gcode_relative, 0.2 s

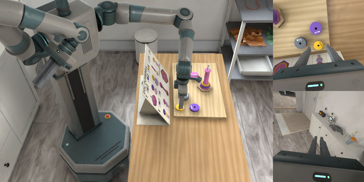R 359 -323 535, -3 -85 -52, -99 -6 16, 14. L 571 333 73, 0 0 -100, 69 -72 0, 70. Base. Camera 1234 -529 1290, -54 44 -72, 67 74 -5

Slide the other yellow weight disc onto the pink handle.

T2 G91 G1 X-0.9 Y-0.1 Z-5.2 A-0.1 B-0.4 C17.8 S70.2
